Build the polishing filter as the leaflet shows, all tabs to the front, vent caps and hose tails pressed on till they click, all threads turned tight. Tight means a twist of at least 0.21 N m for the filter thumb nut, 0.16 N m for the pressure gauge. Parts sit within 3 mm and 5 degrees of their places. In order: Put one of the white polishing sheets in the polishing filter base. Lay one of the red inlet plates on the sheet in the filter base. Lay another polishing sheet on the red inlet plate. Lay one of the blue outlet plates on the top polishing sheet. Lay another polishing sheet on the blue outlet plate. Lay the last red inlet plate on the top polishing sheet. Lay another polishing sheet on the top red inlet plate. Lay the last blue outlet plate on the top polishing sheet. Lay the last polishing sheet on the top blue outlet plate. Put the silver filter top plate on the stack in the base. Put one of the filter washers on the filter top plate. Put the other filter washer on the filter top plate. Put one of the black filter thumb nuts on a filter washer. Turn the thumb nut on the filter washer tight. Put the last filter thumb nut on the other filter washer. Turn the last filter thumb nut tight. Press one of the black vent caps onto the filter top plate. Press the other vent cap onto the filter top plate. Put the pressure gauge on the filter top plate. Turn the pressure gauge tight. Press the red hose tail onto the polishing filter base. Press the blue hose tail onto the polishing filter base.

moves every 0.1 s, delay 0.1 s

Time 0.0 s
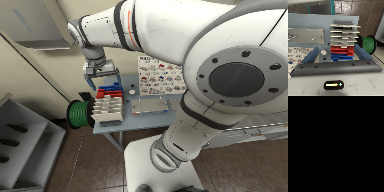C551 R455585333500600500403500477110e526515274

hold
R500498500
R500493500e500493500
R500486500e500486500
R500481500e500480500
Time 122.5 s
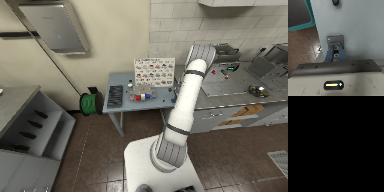C551 R577691393500600500490500599014e558554346

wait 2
R500488500
R496477501500499500500
R475472504500494500500
R451474506500489500500
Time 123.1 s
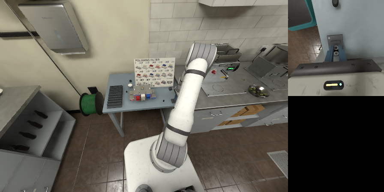C551 R577686393500600500489500599014e557551344

R439475509500486500500
R438475509500485500500
R439475508500485501500
R439474509500484501500
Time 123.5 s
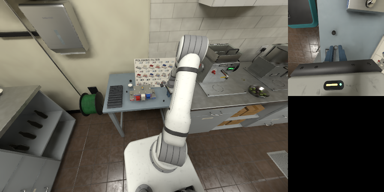C551 R554675396501600500471500596014e542543340

R439474509499483501500
R439474509499483500500
R439474509500483500500
R438475508500483501500
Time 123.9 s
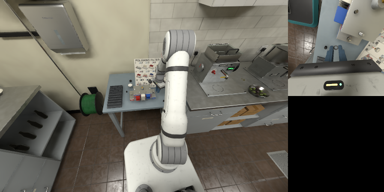C551 R528664400501600500448501586014e528538336

R437480509500484501500
R437487510500486501500
R435494510500489501500
R437499510500491501500
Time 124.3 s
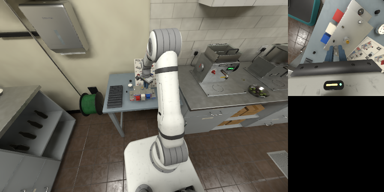C551 R497655404500600500428500570014e512538335

R450505508500494500500
R466508506500496500500
R483506503
hold
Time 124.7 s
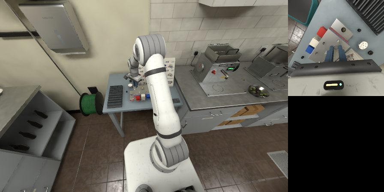C551 R478657407501600500423501564014e504543338

hold
hold
R500507500
R500513499500500501500
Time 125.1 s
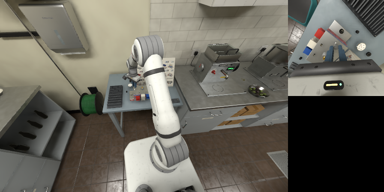C551 R478657407500600500423500564014e503543338

R501513499
R501508500
R500505500
R500504500
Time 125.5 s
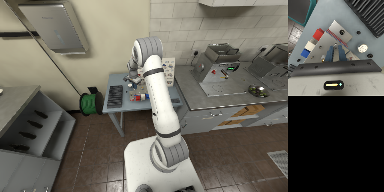C551 R478662407499600500423500564014e503545340

R500503500
hold
hold
hold
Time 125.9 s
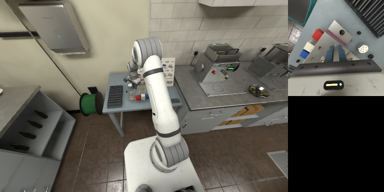C551 R478663407499600500423500564014e503546340

R500503499
R500507499
R500510499
R500509500500500500510
R499506501500500500503
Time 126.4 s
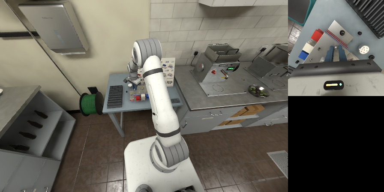C551 R478666407499600500423500564014e502547341

R498502501
hold
hold
R502500499
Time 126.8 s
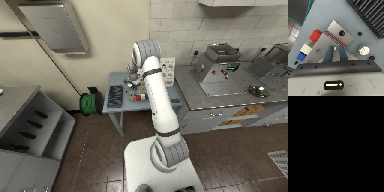C551 R477667407500600500423500564018e502548342

R504500497
hold
R501499499500500500508
R500500500
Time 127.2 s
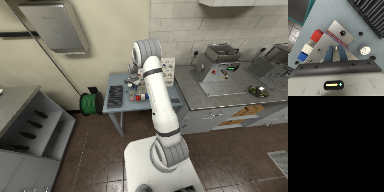C551 R478667407499600500423499564018e502547342

R499500501
hold
hold
hold
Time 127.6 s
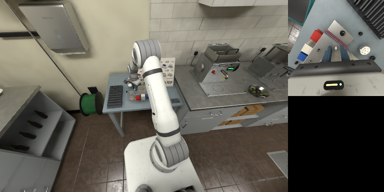C551 R478667407499600500423500564025e502548342

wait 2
R500482500
R504467499500499500500
R525468496500495500500
R548480492500490500500
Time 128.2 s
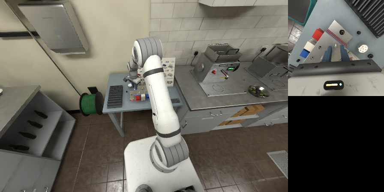C551 R478660407499600500422500563025e504544339

R560488491500488500500
R561492490500487500500
R560498490500486500500
R561503491500485499500
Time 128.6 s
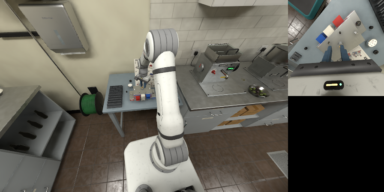C551 R501654404499600500413499550025e515536333

R561509493500485499500
R560514493499485500500
R559519492499485500500
R558521493500485499500
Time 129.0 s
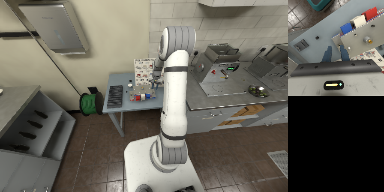C551 R530659400499600499404499527025e531536334

R557521493501486499500
R557522493500487499500
R558522493500488500500
R558523493500489500500
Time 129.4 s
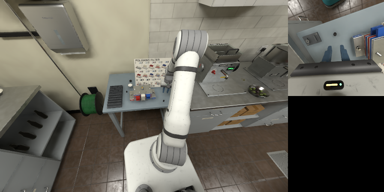C551 R555668397499600500400500506025e544541337

R557523493500490499500
R553523494500491499500
R541520495500493499500
R526516497500496499500
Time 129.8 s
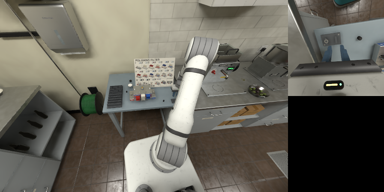C551 R578678394499600499400499492025e557548340

R511509499
R503503500501499500500
hold
R500499499500500500500
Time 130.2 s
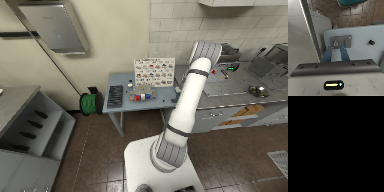C551 R583681393500600500401500489025e559549341

R500501500
R500508501
R500515500
R500519500
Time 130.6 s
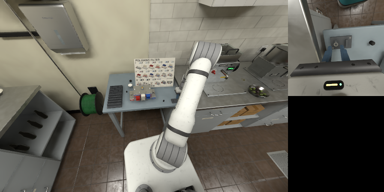C551 R583683393500600500401500489025e560552343

R500518501
R500511500
hold
hold
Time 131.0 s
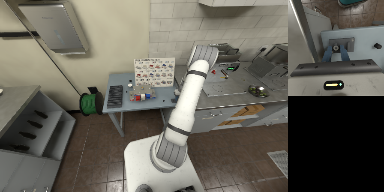C551 R583689393500600500401500489025e561555345

R500500500500500500475
hold
hold
hold
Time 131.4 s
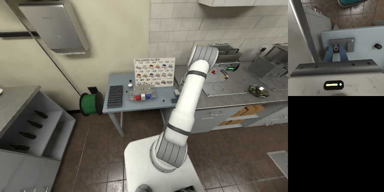C551 R583689394500600500401500489015e561555345

hold
hold
R500487500
R496475501
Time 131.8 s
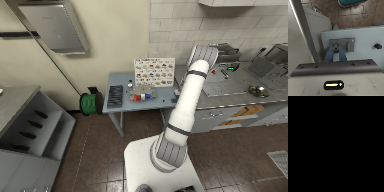C551 R583689393500600500401500489015e561555345

R475471505500495500500
R453474509500490500500
R442474512500487499500
R441473513500487500500
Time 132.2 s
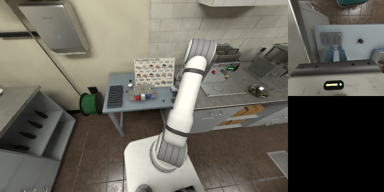C551 R567676397501600500403501477015e549545341

R442473512500487501500
R441474512500486501500
R441475513500486501500
R441476515500487500500
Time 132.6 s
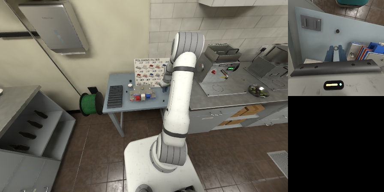C551 R544666402501600500408501460015e538541339

R441479517500488500500
R442483518500488501500
R453490515500490501500
R467497510500494501500
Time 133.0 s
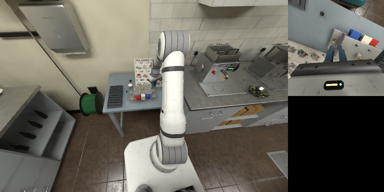C551 R518657409501600500418501443015e523540338

R484500505500497501500
hold
R500500500
hold
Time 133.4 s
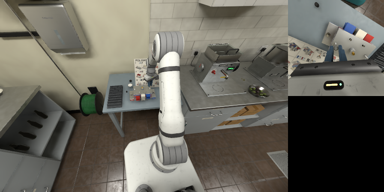C551 R513657411500600500419500441015e521540339

R500501500
R500507501
R500514501
R500514500
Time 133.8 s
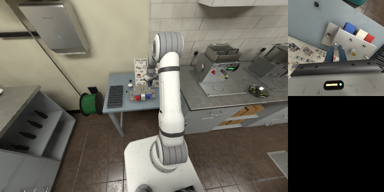C551 R513660411500600500419500441015e521541340

R500509500
R501505500
R501505500
R500503500
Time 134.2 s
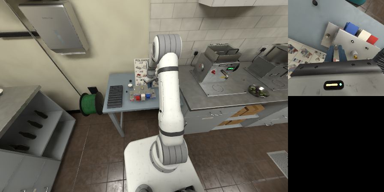C551 R513663411500600500419500441015e521543342

hold
hold
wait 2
R500503499
R500506499
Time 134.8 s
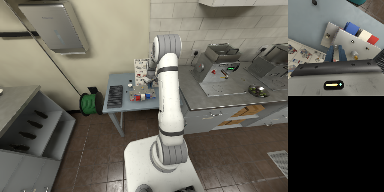C551 R513664411500600500419500441015e521544342

R501508500
R500508500500500500510
R499505499
R498502498
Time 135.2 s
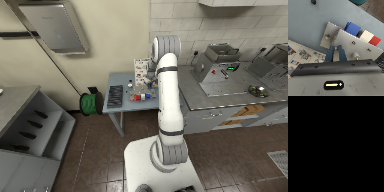C551 R513667411500600500419500441016e520545344

R499500498500500499496
R500500499500500500492
R502500501
R504500503500500500500
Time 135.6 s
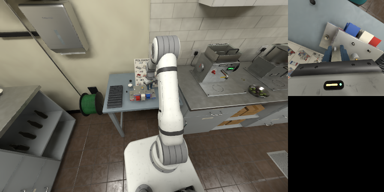C551 R513668410500600500419500441024e520545344

R503500502
R501500501500500500508
hold
R499500499
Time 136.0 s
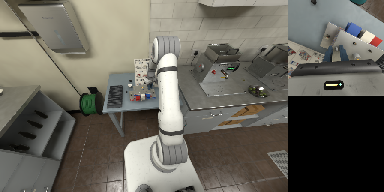C551 R514668411500600500419500441025e521545344

hold
hold
hold
R499482500
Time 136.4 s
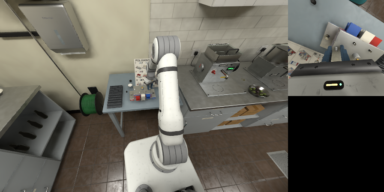C551 R514668411500600500419500441025e521545344

R496467498500500500515
R480470489500498500500
R462484479499495500500
R452491475499494499500
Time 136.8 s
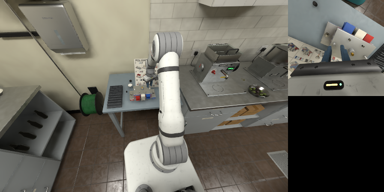C551 R507657408500600500420500440036e517539337

R452491475500495500500
R453491474500495500500
R455493476500495500500
R465498482500496500500
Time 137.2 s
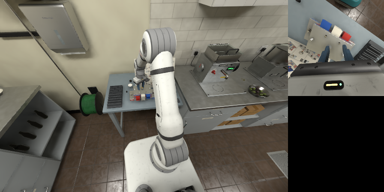C551 R490654398501600500425500434040e510536331

R479503489
R492503495499499501500
hold
R500500500
